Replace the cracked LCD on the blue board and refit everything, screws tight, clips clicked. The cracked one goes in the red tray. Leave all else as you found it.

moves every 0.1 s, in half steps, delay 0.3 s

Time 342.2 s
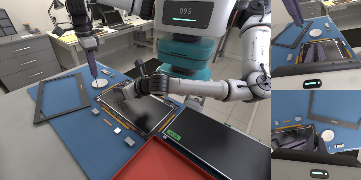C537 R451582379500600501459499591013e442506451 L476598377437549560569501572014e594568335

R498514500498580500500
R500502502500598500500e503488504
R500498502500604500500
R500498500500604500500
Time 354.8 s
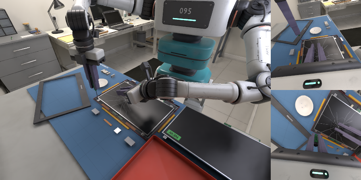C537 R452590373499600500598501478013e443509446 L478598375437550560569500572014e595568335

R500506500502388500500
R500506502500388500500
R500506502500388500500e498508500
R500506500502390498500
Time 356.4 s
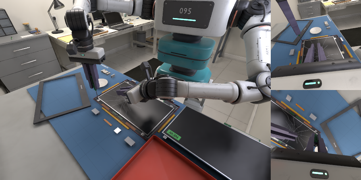C537 R452590373500600500401500511013e441515447 L478598375437550560569500572014e595568335

R500498500500606500500e502490500
R498498500500610500500
R500498500500610500500
R500502500500610500500e502490500
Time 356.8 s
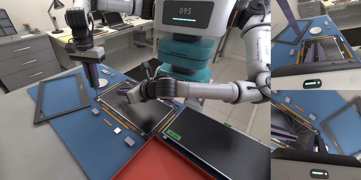C537 R452589373500600500413500549013e441514447 L478598375437550560569500572014e595568335

R500500500500612500500
R500500500500612500500
R502500500500610500500
R500500500498610500500e502488502
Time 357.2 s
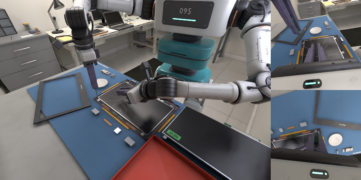C537 R452589373500600500489500599013e442512446 L478598375437550560569500572014e595568335

R500500500498612500500
R500500500500612500500
R500500500500610500500
R500500500500610500500e504486499
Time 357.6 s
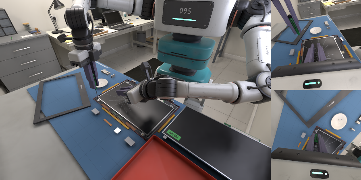C537 R452589373500600500558500582013e442510447 L478599375437550560569500572014e595568335

R500500500500612500500
R500498500500612500500
R500500500500610500500
R500500500500610500500e505486495
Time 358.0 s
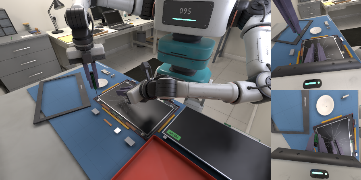C537 R452589373500600500599500512013e443508446 L478598375437550560570500572014e595568335

R500500500500612500500
R500500500500612500500
R500500500500610500500
R500500500500610500500e507482495
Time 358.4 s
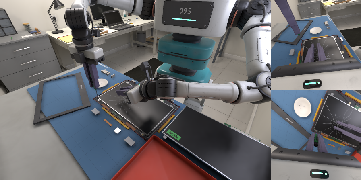C537 R452589373500600500575500434013e444506446 L478598375437550560570500572014e595568335

R500500500500610500500
R502498500500612500500
R500500500500612500500
R500500500500610500500
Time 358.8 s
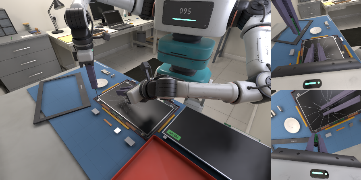C537 R452589373500600500502500400013e445502445 L478598375437550560570500572014e595568335

R500500500500610500500
R500500500502604500500e511480492
R500500500500566500500
hold
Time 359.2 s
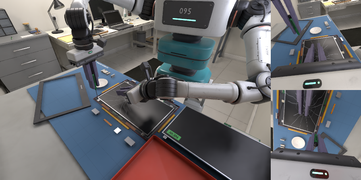C537 R452589373500600500427500432013e446500445 L478598375437550560569500572014e595568335

hold
hold
R500506500
R500512500500492500500
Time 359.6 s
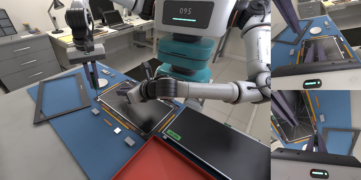C537 R452589373500600500406500465013e447498444 L478598375437550560569500572014e595568335

R500510500500454500500
R500504500500412500500
R500504500502392500500
R500504500500388500500
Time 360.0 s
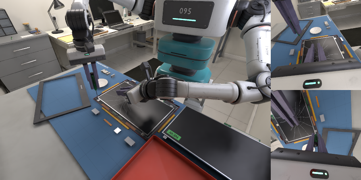C537 R452590373500600500409500459013e447499444 L478598375437550560569500572014e595568335

R500504500500388498500
R500504500500388498500e494514503
R500504500500388500500
R500504500500388500500
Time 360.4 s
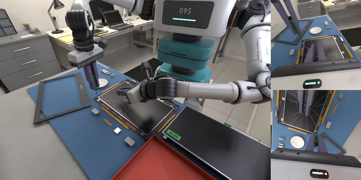C537 R452590373499600500465500406013e445503445 L478598375437550560569500572014e595568335

R500504500500388500500
R500504502500388498500
R500504502500388500500e495510507
R500506500500388500500
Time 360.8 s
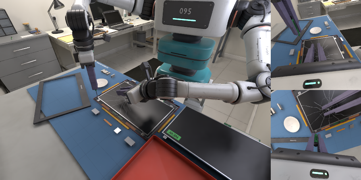C537 R452590372499600500546501411013e444506445 L478598375437550560569500572014e595568335

R500506500502388500500
R500506500502388500500
R500506502500388498500e497508505
R498506502500388498500
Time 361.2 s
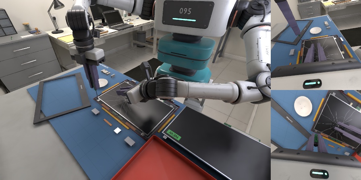C537 R452590373499600500596501474013e443508445 L478598375437550560569501572014e595568335

R500506502500388500500
R500506500502388500500
R500506500502386500500
R500506502500386500500e498506502
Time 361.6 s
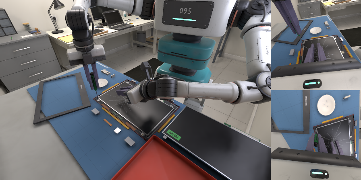C537 R452590373500600500584500554013e442510446 L478598375437550560569500572014e595568335

R500506502500388500500
R498506500500388500500
R498506500502388500500
R498506500502388500500
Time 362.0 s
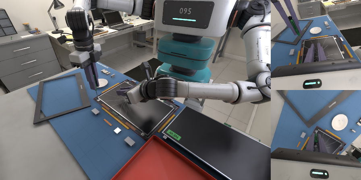C537 R452590373499600500516501599013e442512446 L478598375437550560569500572014e595568335

R500506500500388500500e498504502
R500506500500388500500
R500506500500388500500
R500504500500396500500
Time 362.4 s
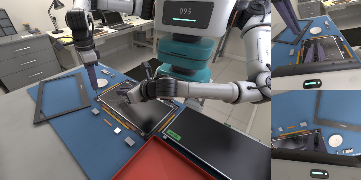C537 R452590373500600500438500578013e442514446 L478598375437550560570500572014e595568335

R500498500500434500500
R500492500500482500500
R500490502500540500500
R500496502500588500500e502486502
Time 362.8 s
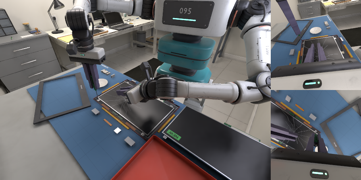C537 R452590373500600500401500513013e441515446 L478598375437550560569500572014e595568335

R498500500500608500500
R500498498500610500500
R500500500500610500500
R500500500500610500500e502490500
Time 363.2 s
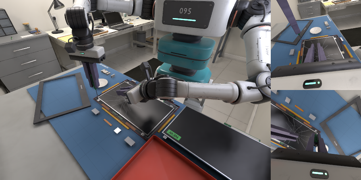C537 R452589373500600500414499550013e442513447 L478598375437550560569500572014e595568335

R500500500498612500500
R500500500498612500500
R500500500500610500500
R500500500500610500500e504488497
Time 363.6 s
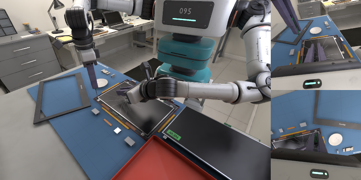C537 R452589373500600500479500598013e442512446 L478598375437550560570500572014e595568335

R500500500500612500500
R502498500500612500500
R500500500500610500500e504486499
R500500500498610500500
